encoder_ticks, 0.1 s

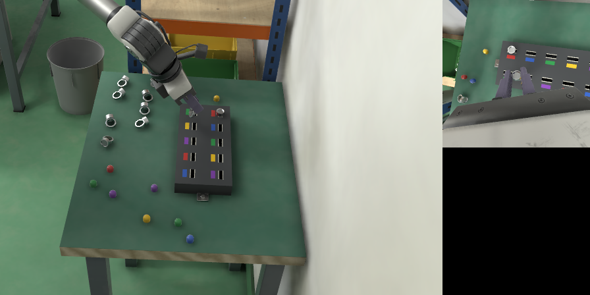R joints -61 106 96 115 108 65 109, 801 46 880, 52 8 -85, 16 -99 0, 19. Torso joints 558. Camera 577 -927 1701, 21 69 -69, 97 -22 8
1356,3258,3138,3356,3277,2786,3286,19,558

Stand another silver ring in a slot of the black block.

1352,3216,3164,3374,3474,2667,3288,18,558
